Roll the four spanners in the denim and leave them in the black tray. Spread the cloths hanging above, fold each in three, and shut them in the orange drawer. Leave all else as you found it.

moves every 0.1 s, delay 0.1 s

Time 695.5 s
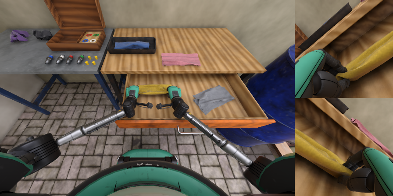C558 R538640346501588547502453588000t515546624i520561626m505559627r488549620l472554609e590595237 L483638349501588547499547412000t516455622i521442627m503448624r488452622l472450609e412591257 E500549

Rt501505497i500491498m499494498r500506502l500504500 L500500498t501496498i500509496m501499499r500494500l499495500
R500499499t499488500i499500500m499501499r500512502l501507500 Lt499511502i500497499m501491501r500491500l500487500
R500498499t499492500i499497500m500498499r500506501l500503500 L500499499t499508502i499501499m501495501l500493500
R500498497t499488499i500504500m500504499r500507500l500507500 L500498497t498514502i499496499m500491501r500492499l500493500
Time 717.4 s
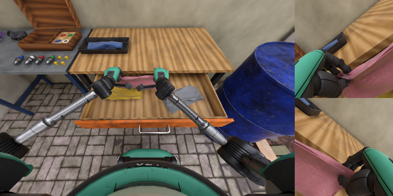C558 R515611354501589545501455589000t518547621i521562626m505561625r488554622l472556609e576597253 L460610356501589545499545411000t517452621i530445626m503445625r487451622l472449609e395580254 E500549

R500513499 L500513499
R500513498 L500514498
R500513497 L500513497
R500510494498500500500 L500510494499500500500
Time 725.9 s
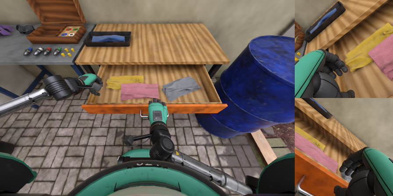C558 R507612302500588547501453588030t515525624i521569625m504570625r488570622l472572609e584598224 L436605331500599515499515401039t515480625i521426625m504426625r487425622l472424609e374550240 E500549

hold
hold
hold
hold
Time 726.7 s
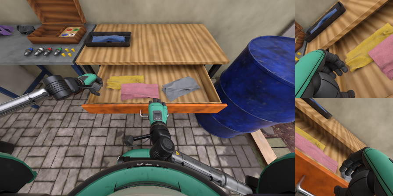C558 R507612303500588547501453588030t515525624i521569625m504570625r488570622l472572609e584598225 L436605332500599515499515401039t515480625i521426625m504426625r487425622l472424609e374550241 E500549

R501513499501500500500
R501516500
R501518499502500500500
R501520499
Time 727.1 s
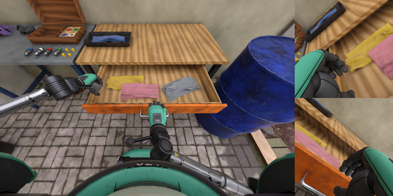C558 R507617303500588548501452587031t515524624i521570625m504570625r488571622l472573609e585598224 L436605332500599515499515401039t515480625i521426625m504426625r487425622l472424609e374550241 E500549

R500521499
R500521500
R500521501
R501520502e500500503
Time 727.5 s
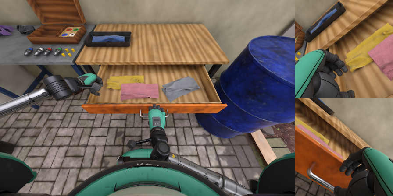C558 R508626303501587549501451587031t515524624i521570625m504570625r488571622l472573609e586598223 L436605332500599515499515401039t515480625i521426625m504426625r487425622l472424609e374550241 E500549

R500518503e499501504
R500517503e499501503
R500513502
R500509502
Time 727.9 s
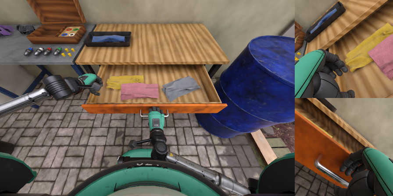C558 R508634304501587550501450587031t515524624i521570625m504570625r488571622l472573609e585598224 L436605332500599515499515401039t515480625i521426625m504426625r487425622l472424609e374550241 E500549

R500505501
hold
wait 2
Rt500505500i500496500m500496500r500494500l500495500
hold
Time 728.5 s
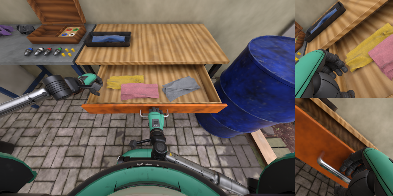C558 R508636304501587550501450587031t515524624i521570625m504570625r488571622l472573609e585598224 L436605332500599515499515401039t515480625i521426625m504426625r487425622l472424609e374550241 E500549

Rt500505500i500496500m500496500r500494500l500495500
Rt500505500i500496500m500496500r500494500l500494500
Rt500504500i500496500m500496500r500494500l500494500
Rt500504500i500496500m500496500r500494500l501494500
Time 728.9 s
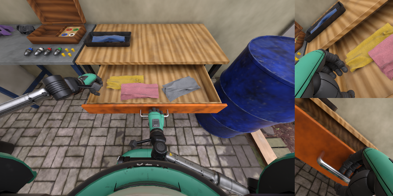C558 R508636304501587550501450587020t515530625i521565625m504565625r488563622l472566610e585598224 L436605332500599515499515401039t515480625i521426625m504426625r487425622l472424609e374550241 E500549

Rt500505500i500496500m500496500r500494500l501494500
Rt500505500i500495500m500495500r500494499l500494500
Rt500505500i500495500m500495500r500499499l500494500
R500500500t500505500i500495500m500495500l500499499
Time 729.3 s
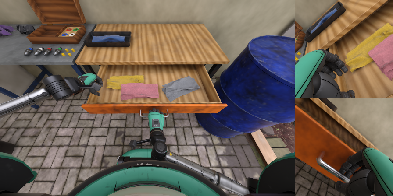C558 R508636304501587550501450587009t515536625i521560625m504559625r487557623l472558610e585598224 L436605332500599515499515401039t515480625i521426625m504426625r487425622l472424609e374550241 E500549

Rt500505500i500495500m500495500
Rt500500499i500495500m500495500
R500500499501501500500t500507498i500497499m500499500
Rt502520492i499491495m500497497r500497499
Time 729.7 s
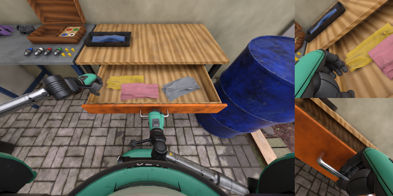C558 R508636304501587550501450587001t515539625i521555626m504554626r487558622l472558609e585598224 L436605332500599515499515401039t515480625i521426625m504426625r487425622l472424609e374550241 E500549

R500499499500500500500t503531486i499485493m501495496r501496498l500499500
Rt504532484i499483492m501493496r501495498
Rt504530485l501497499
hold
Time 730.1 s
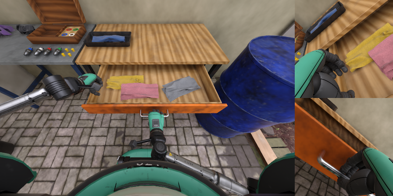C558 R508636304501587550501450587000t516543624i522554625m504552624r488557621l472559609e585598224 L436605332500599515499515401039t515480625i521426625m504426625r487425622l472424609e374550241 E500549

hold
R499497500t503530484i496485493r500497499l500499500
R500497502
R500497505
R499496508
R499496513
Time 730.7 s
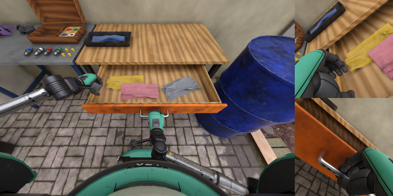C558 R508637305501587549501451587000t516543623i525552624m505550623r488555621l473559609e585598224 L436604332500599515499515401039t515480625i521426625m504426625r487425622l472424609e374550241 E500549

R500495518i495488495r500498500
R501494523i496490495l500499500
R501494526
R501494529i498489494r500498499
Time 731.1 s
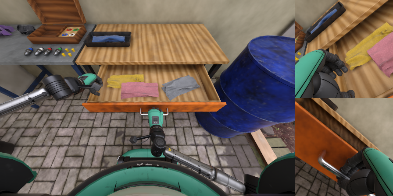C558 R507637309501587549501451587000t514542624i522549624m505549622r488552620l473558609e584599227 L436604332500599515499515401039t515480625i521426625m504426625r487425622l472424609e374550241 E500549

R501494532l500499500
R502494534r500499500
R502494535
R502494535l500498500
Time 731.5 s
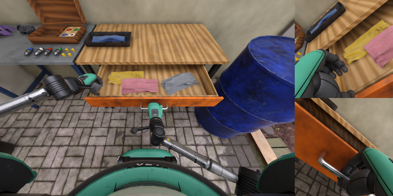C558 R508637319501587550501450587000t514542624i519549623m505549622r488551620l473557609e581600232 L436604332500599515499515401039t515480625i521426625m504426625r487425622l472424609e374550241 E500549

R502494536r500499500
R502494536
R503494536l500498499
R503494536r500499500
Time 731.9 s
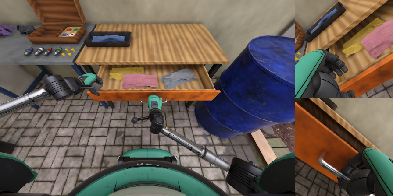C558 R508637331501587550501450587000t514542624i519549623m505549622r488550620l472557609e578600238 L436604332500599515499515401039t515480625i521426625m504426625r487425622l472424609e374550241 E500549

R503493536
R503493536
R503493536r500499500
R503493536
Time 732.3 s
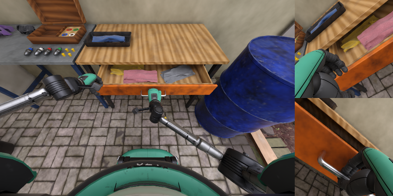C558 R508637343501587550501450587000t514541624i519549623m505548622r488549620l472556609e574600245 L436604332500599515499515401039t515480625i521426625m504426625r487425622l472424609e374550241 E500549

R503493536r500499500
R503493535r500499500
R503493535
R503493535r501498499
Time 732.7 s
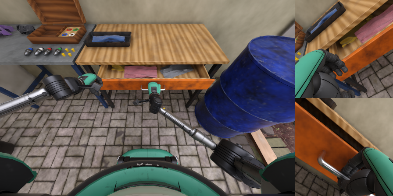C558 R508637355501587550501450587000t514541624i519549623m505548622r488548620l472556609e570599252 L436604332500599515499515401039t515480625i521426625m504426625r487425622l472424609e374550241 E500549

R503492534
R503492533
R504492532r500499500
R504492530
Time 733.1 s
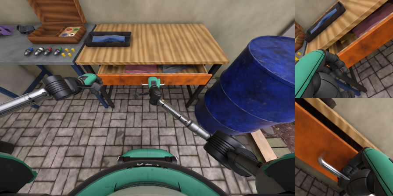C558 R508637366501587549501451587000t514541624i519549623m505548622r488548620l472556609e565597259 L436605332500599515499515401039t515480625i521426625m504426625r487425622l472424609e374550241 E500549

R504492528
R503492526
R504492524
R504492521
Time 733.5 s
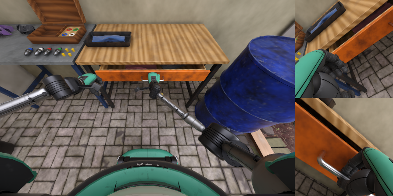C558 R508637376501587550501450587000t514541624i519549623m505548622r488548620l472556609e561594265 L436605332500599515499515401039t515480625i521426625m504426625r487425622l472424609e374550241 E500549

R504492518
R504492516
R504492515
R504492512
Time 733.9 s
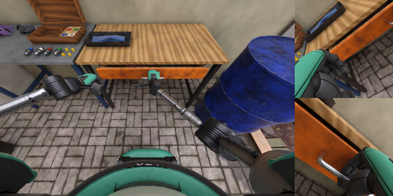C558 R508638381501587550501450587000t514541624i519549623m505548622r488548620l472556609e558592269 L436605332500599515499515401039t515480625i521426625m504426625r487425622l472424609e374550241 E500549

R504492509t505532483
hold
hold
hold
R504492507
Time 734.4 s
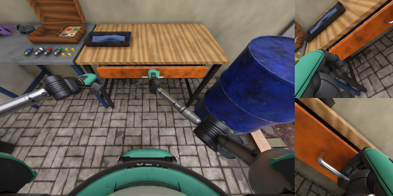C558 R508637383500587550501450587000t514541624i519549623m505548622r488547620l472556609e557591270 L436605332500599515499515401039t515480625i521426625m504426625r487425622l472424609e374550241 E500549

R504492509
R504492511
R503492511
R503492511
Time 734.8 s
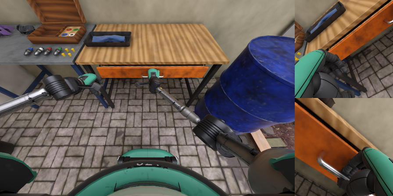C558 R508638384501587550501450587000t514541624i519549623m505548622r488547620l472556609e557591271 L436605332500599515499515401039t515480625i521426625m504426625r487425622l472424609e374550241 E500549

R503492510
R503492510
R503492510
R504492511
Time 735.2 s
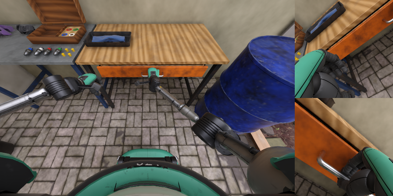C558 R508638386500587550501450587000t514541624i519549623m505548622r488547620l472556609e555590273 L436605332500599515499515401039t515480625i521426625m504426625r487425622l472424609e374550241 E500549

R503492511
R503492510
R503492510
R503492510
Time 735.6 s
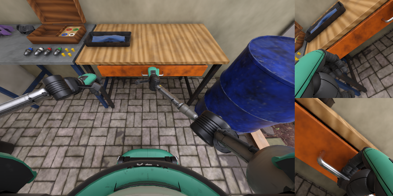C558 R508638388501587550501450587000t514541624i519549623m505548622r488547620l472556609e554588274 L436605332500599515499515401039t515480625i521426625m504426625r487425622l472424609e374550241 E500549

R503492510
R503492510
R503492511
R503491511
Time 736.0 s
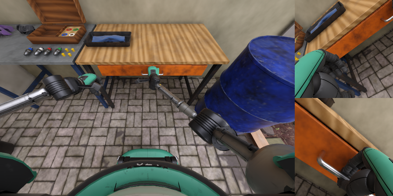C558 R508638390501587550501450587000t514541624i519549623m505548622r488547620l472556609e553587275 L436605332500599515499515401039t515480625i521426625m504426625r487425622l472424609e374550241 E500549

R503491510
R503492510
R503492511
R503491511
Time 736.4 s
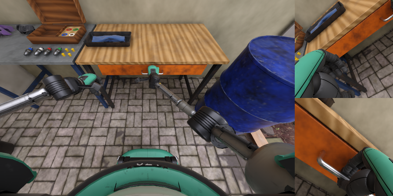C558 R508638392501587550501450587000t514541624i519549623m505548622r488547620l472556609e551586277 L436605332500599515499515401039t515480625i521426625m504426625r487425622l472424609e374550241 E500549

R503491510
R503491510
R503491512
R502491513r500499500
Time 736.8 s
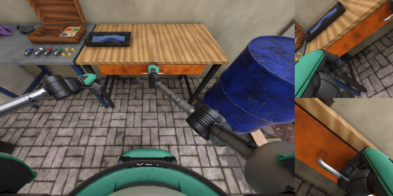C558 R508638394500587550501450587000t514539624i519548622m505548622r488547620l472555608e550584279 L436604332500599515499515401039t515480625i521426625m504426625r487425622l472424609e374550241 E500549

R500500500500500500500
hold
Rr500501500
Rt506531484l501499500
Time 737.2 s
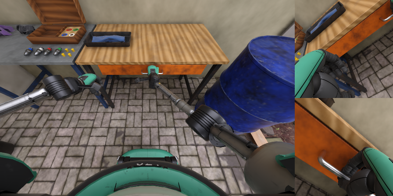C558 R508638393500586550501450586000t513542623i519549623m505549622r488546620l472556609e549585278 L436605332500599515499515401039t515480625i521426625m504426625r487425622l472424609e374550241 E500549

hold
Rr500499500
Rt506530485m500498499r500499500
R501497502t505519492i501495498m500502501r499504501l500502500
R501497501t503503499i501504501m500507502r499508501l500503500
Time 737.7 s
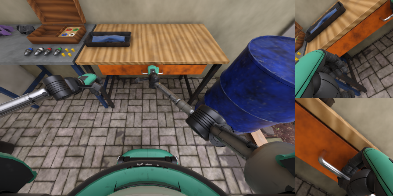C558 R508638393500587550501450587000t513542623i519549623m504549622r488546620l473556609e549585278 L436605332500599515499515401039t515480625i521426625m504426625r487425622l472424609e374550241 E500549

R501497501t502488501i501513502m500512502r499517501l499509500
R501497501t502486501i501513502m500509501r500514501l500507500
Rt501487500m500508501l500507500
Rt500495500m499508501
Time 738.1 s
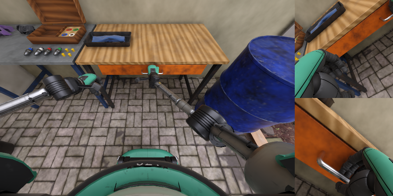C558 R508638393500587550501450587014t515531624i521562625m505558624r487563622l472564609e550585278 L436605332500599515499515401039t515480625i521426625m504426625r487425622l472424609e374550241 E500549

Rt499500500m499508502r500501500
Rt500499501i500504500m499511502r500504500l500504500
R501499501t500498500m500512501
R501498501m500512501
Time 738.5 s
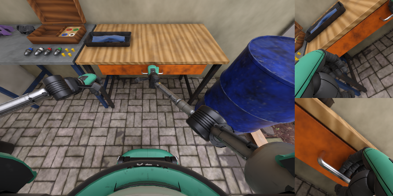C558 R508638393500586550501450586022t515527625i521566625m504562624r487567622l473569609e550585278 L436605332500599515499515401039t515480625i521426625m504426625r487425622l472424609e374550241 E500549

R501497501t500498500i500502500m500514502r500502500l500502500
R501496501m500514502
R501495500m499514502
R501492499m499514502
